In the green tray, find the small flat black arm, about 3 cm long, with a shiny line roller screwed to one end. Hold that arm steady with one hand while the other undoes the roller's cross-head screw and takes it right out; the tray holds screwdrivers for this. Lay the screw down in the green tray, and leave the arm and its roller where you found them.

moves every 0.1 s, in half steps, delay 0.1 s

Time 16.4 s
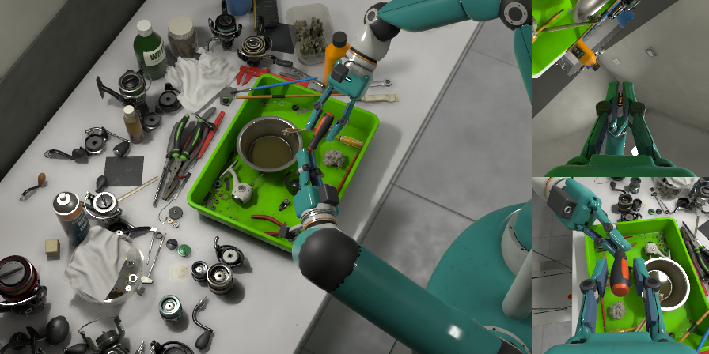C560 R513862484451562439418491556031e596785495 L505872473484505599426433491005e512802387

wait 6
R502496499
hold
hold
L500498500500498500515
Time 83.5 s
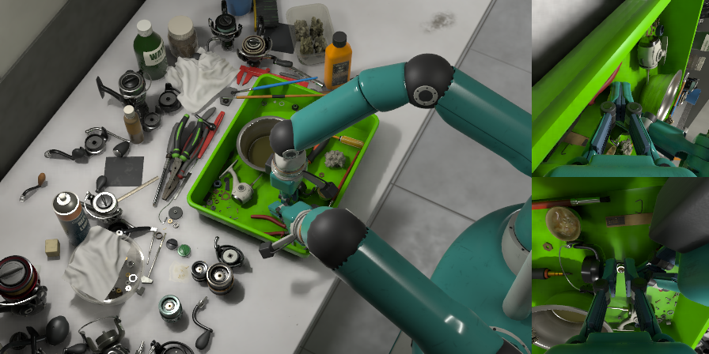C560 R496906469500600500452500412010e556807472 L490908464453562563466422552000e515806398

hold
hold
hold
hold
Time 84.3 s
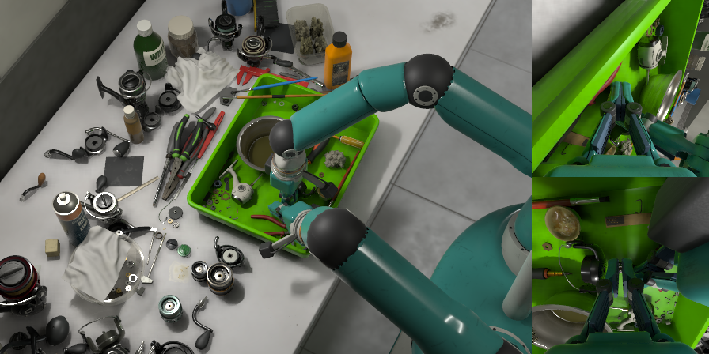C560 R496906469500600500452500412004e556807472 L490908464453562563466422552000e515806398

R503484500
R501482502
R501478502
R500476500
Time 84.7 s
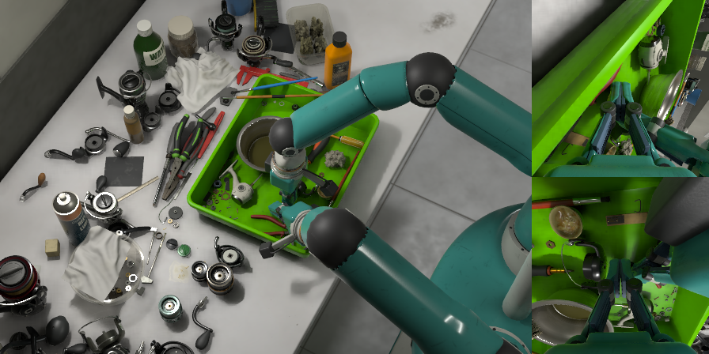C560 R496904469500600500452500412000e556806472 L490908464454563563465422552000e515806398

R502482499
R500488500
hold
R500496500
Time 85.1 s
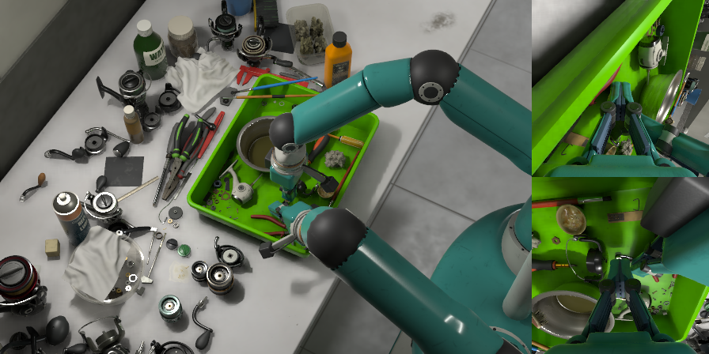C560 R496901469500600500452500412000e557804472 L490908464453562563466422552000e515806398

L500498500500500500500
hold
hold
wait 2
R500498500500500500510
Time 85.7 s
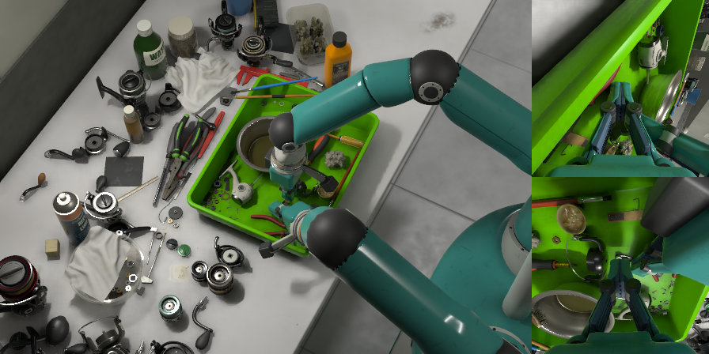C560 R496900469500600500452500412000e557804472 L490908464454562563466422552000e515806398

hold
hold
R502498499
hold
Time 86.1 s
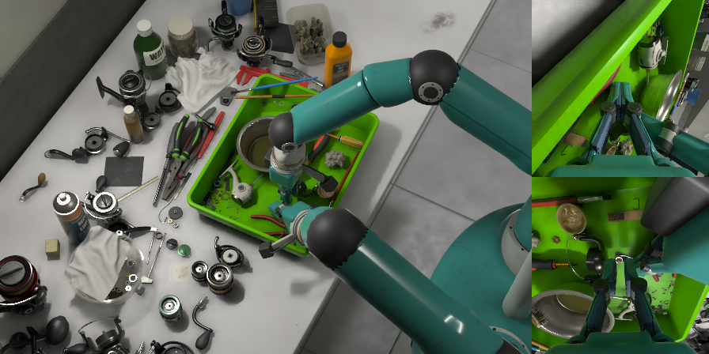C560 R496900469500600500452500412010e557804472 L490908464454562563466422552000e515806398

R502500499 L502496499
R502504499 L502494499
R503508500 L500490500
R504512499 L500486500
R504512499 L502488499
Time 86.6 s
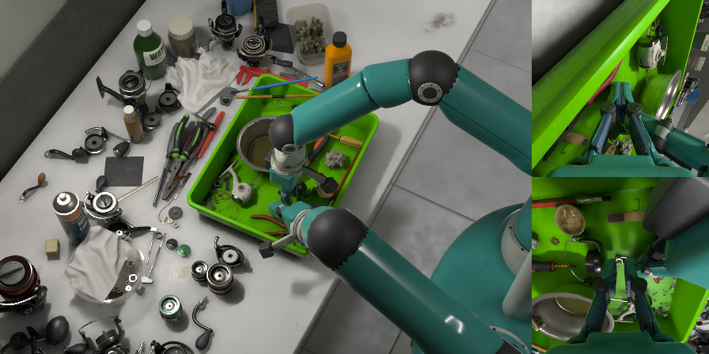C560 R496902469500600500452500412010e557804472 L490908464454563563466422552000e515806397

R502508499 L500490497
R500504500 L499492498
hold
hold
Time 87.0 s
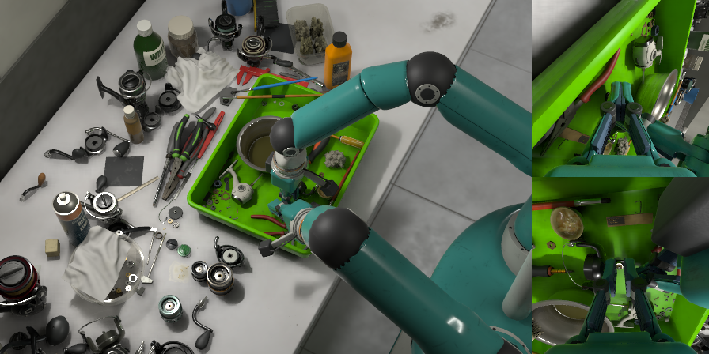C560 R497904469500600500452500412010e556806472 L490906464454563563466422552000e516804397

R503500500
R503504500
R502506499
R502504499
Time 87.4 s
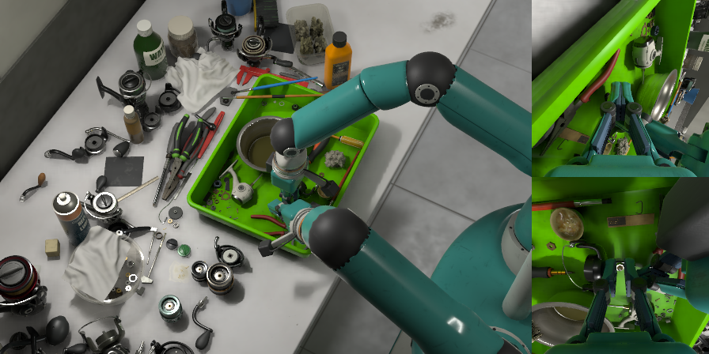C560 R497905469500600500452500412010e556806472 L490906464454563563466422552000e516804397

R502502499
hold
R500500500
R500498500500500500490
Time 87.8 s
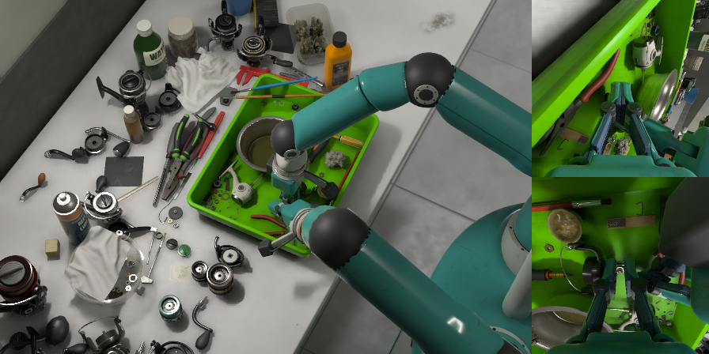C560 R497906469500600500452500412010e556807472 L490906464454563563466422552000e516804397

R502498499
hold
hold
hold
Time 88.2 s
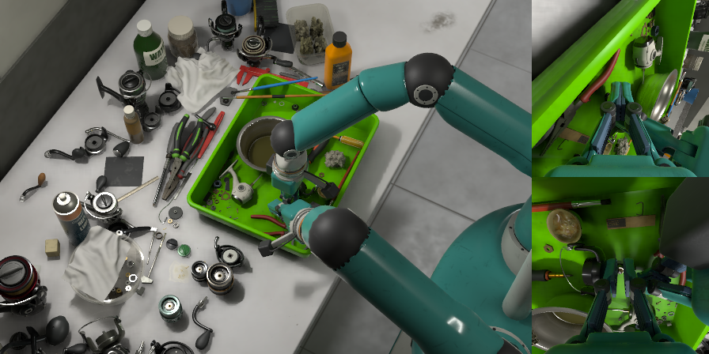C560 R497906469500600500452500412008e556807472 L490906464454563563466422552000e516804397

hold
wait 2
L503498500
R499496498
R498496497 L503500500
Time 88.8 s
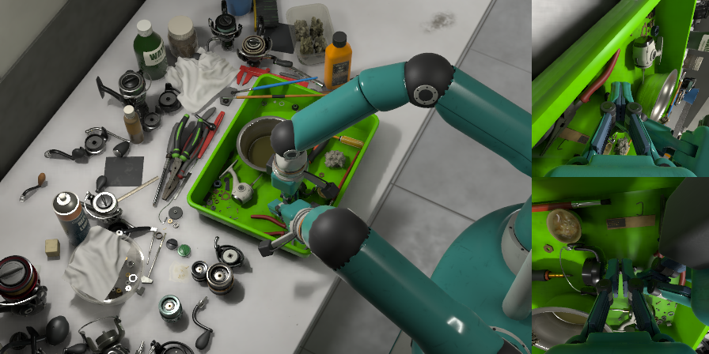C560 R497906469500600500452500412004e556807472 L490906464454563563466422552000e516804397

L503502500
L500504500
R502498499 L500504500
L500506500
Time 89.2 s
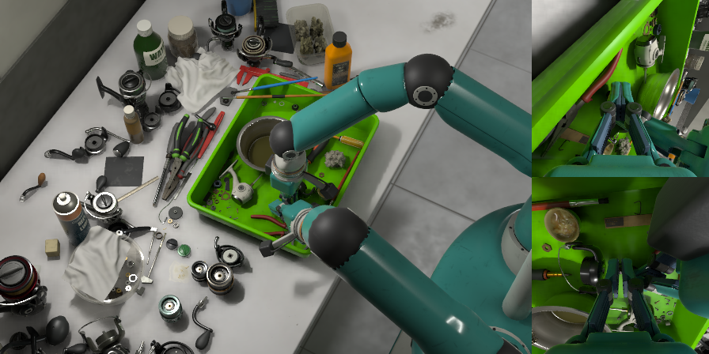C560 R496906469500600500452500412004e556807472 L490907464454563563466422552000e516805397

L502506499
L502504499
L502506499
hold
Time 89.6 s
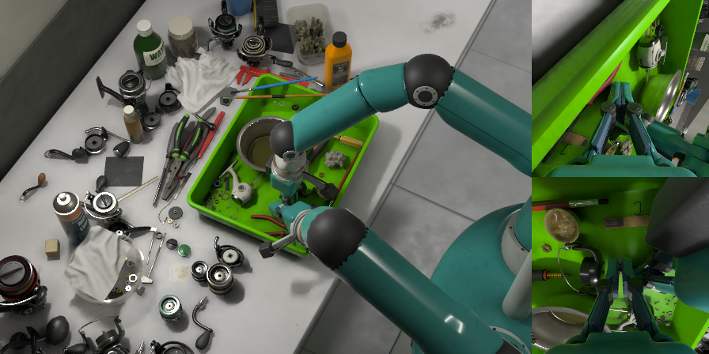C560 R496906469500600500452500412004e556807472 L490908464453562563466422552000e515806398

hold
R500496500500490500500
R501496502500480500500
R501498502500472500500
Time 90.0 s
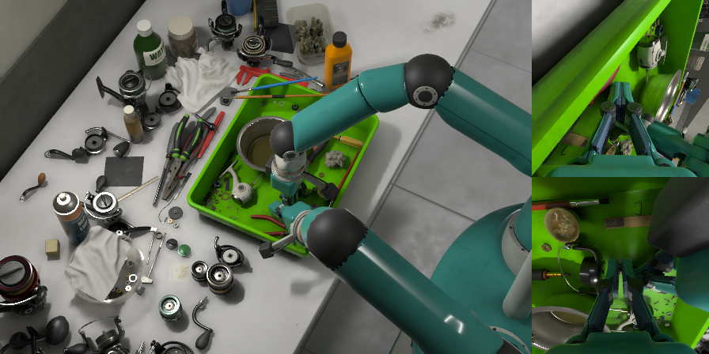C560 R497906469500600500455500411004e556807472 L490908464453562563466422552000e515806398

R502498503500470500500
R502496503500470500500
R500496503500472500500
R501496502500480500500
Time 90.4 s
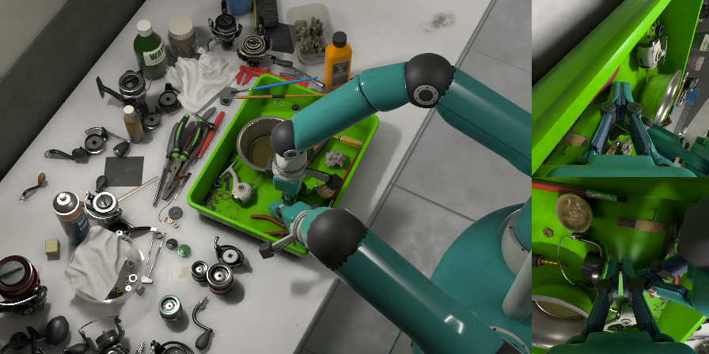C560 R497906469500600500475500403004e556807472 L490908464453562563466421552000e515806398

R501494502500486500500
R501492502500490500500
R500492500500494500500
hold
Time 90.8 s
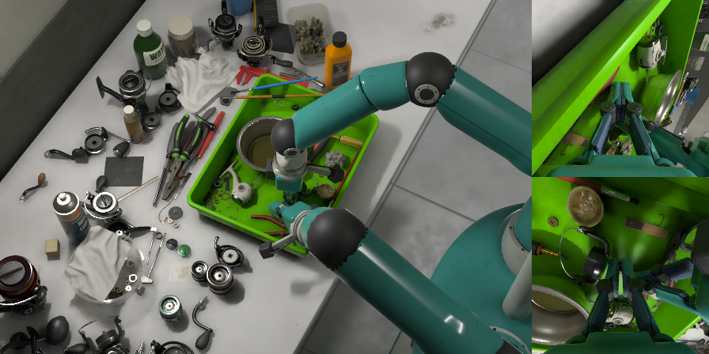C560 R497906470500600500487500401004e556806472 L490908464453562563466421552000e515806398

hold
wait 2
R500496500
R500494500
R500490500
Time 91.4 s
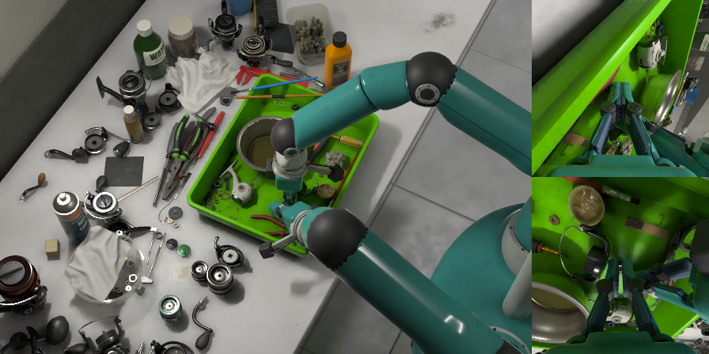C560 R497905470500600500488500401004e556806472 L490908464453562563466421552000e515806398

R500488500
R500484500
R500482500
R500484500
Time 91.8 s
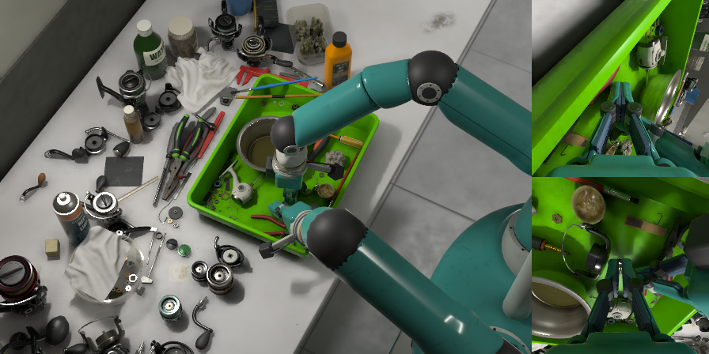C560 R497903470500600500488500401004e557805472 L490908464453562563466421552000e515806398

R500488500
R500492500
hold
hold
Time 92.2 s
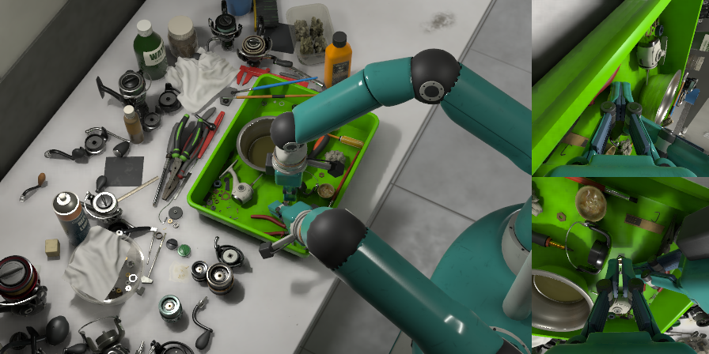C560 R497900470500600500488500401004e558804472 L490908464453562563466421552000e515806398

hold
L502502499
R500498500501502502500 L503496498
R497498500500504503500 L502490493
R493498501502510506500 L503480488
R490500503504516512500 L501468479
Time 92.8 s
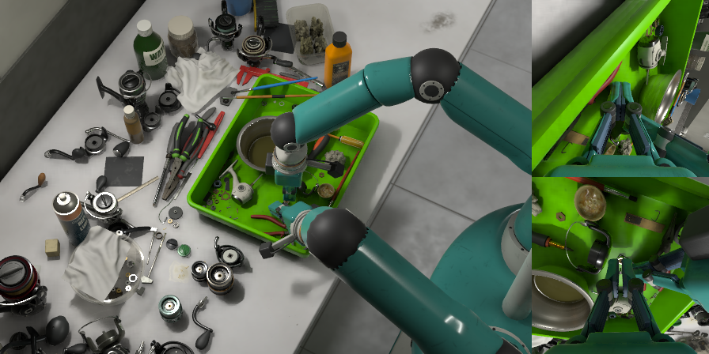C560 R496901470499600500487500401004e558803472 L490908464454563563465422552000e515805397

R487500503504522515500 L503458468
R484502502505526516500 L504450459500500500510
R481502502506528518500 L502448453500500500509
R481504502506528518500 L502448450500500500523
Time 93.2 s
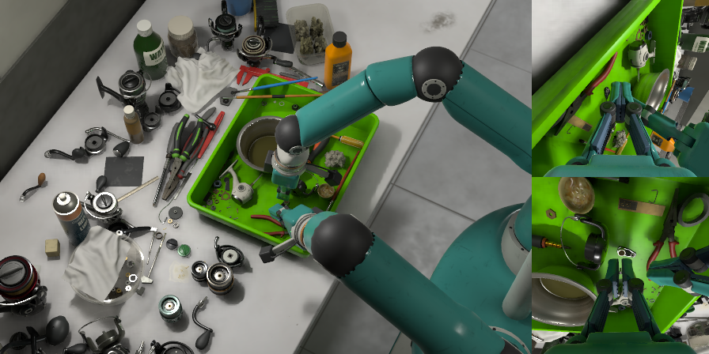C560 R493901471489599504471501404004e558802472 L491899457454562563466422552000e517797390

R484506502505524514500 L502448448
R488510501504518512500 L502450448500500500535
R491516502502510509500 L500452447
R494518502501504504500 L500452447500500500539
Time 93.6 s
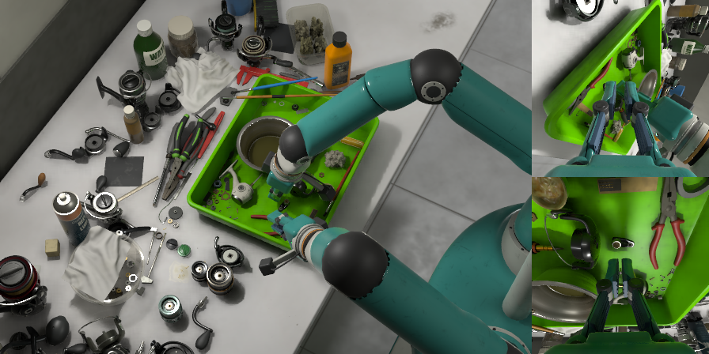C560 R489903471480597511454500411004e558802471 L491888446454562563466422552016e521787377

R497514502 L500456452
R500510500 L501460459500500500518
R503506500 L499470470
R501502502500500500510 L501482482
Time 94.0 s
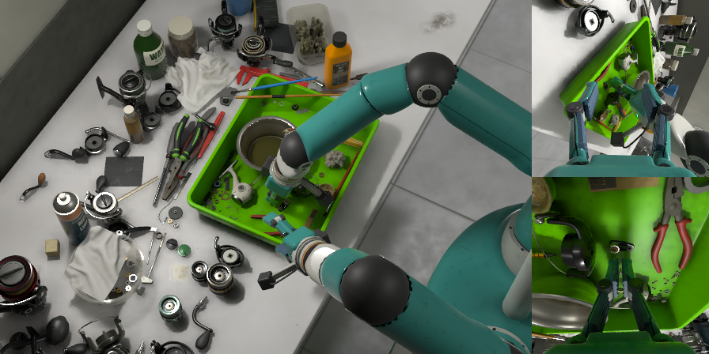C560 R488907471478597511452500412004e556805471 L491879435454562563466422552060e527779364

R500498500500500500508 L501492492
hold
hold
hold
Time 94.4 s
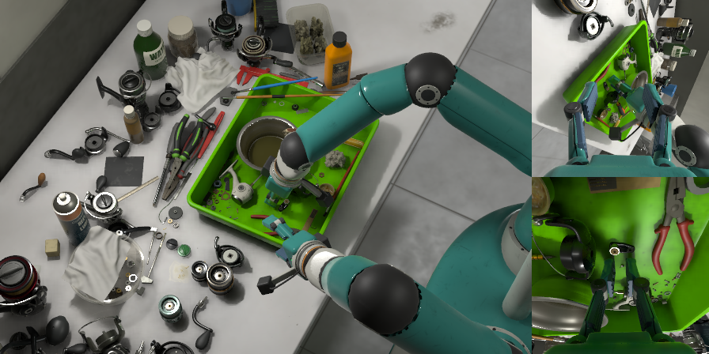C560 R488908471478597511452500412014e556805471 L491877432454562563466422552060e528778361

hold
R502496499
R503490498
R506482498
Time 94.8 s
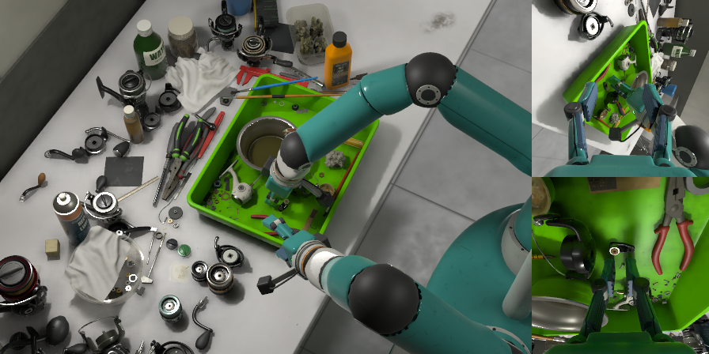C560 R489907471478597511452500412014e556805471 L491877433454562563466422552060e528778361

R508472497
R510456497
R516442498500500500507
R530434502501500502500
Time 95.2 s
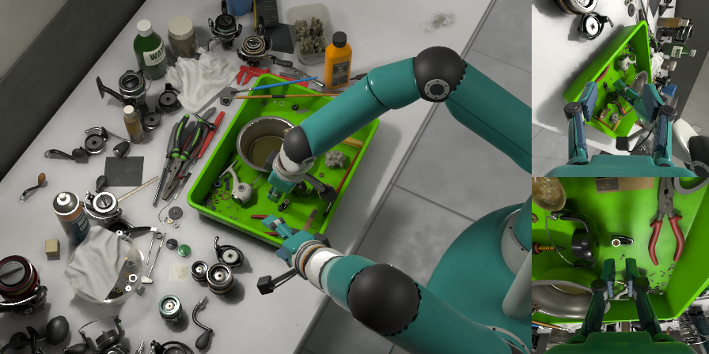C560 R490900471478597511452500412014e559801471 L491877433454562563466422552060e528778361

R542428508504500505519
R555424518505500509500
R566424527506500511519
R570426532506500511500
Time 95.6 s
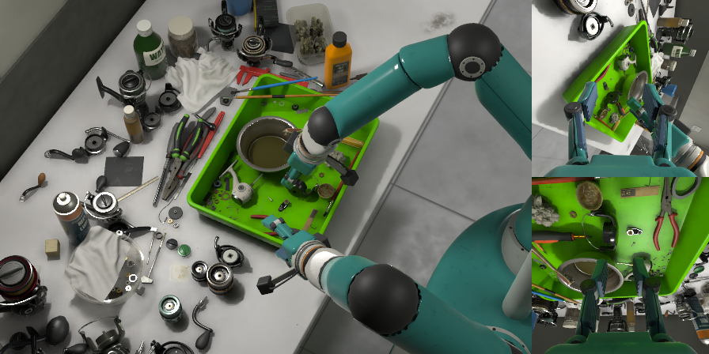C560 R501884474473595514452500412035e571787472 L491877433454562563466422552060e528778361

R569430533507502509518
R563436529507502509500
R556442527505500509509
R542458521504500505500
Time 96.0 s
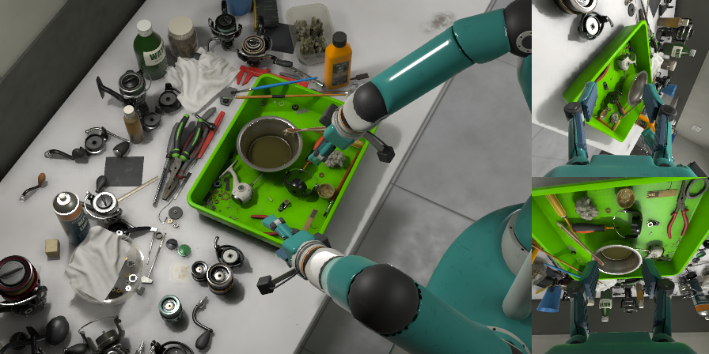C560 R515870480465592519452500412058e591775475 L491877433454562563466422552060e528778361

R526474510502500503500
R511488504
hold
hold
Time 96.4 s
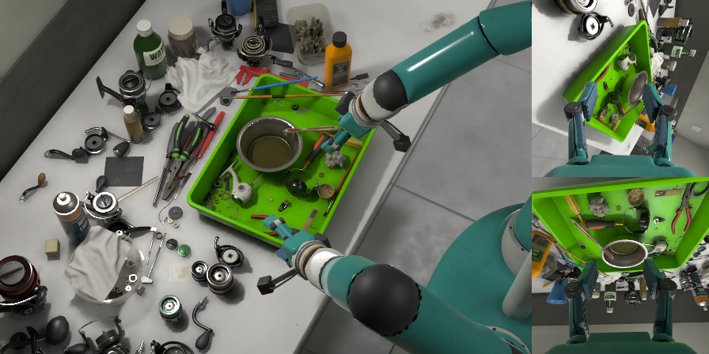C560 R520865483463591520452500412060e601771475 L491877432454562563466422552060e528778361

hold
hold
hold
hold
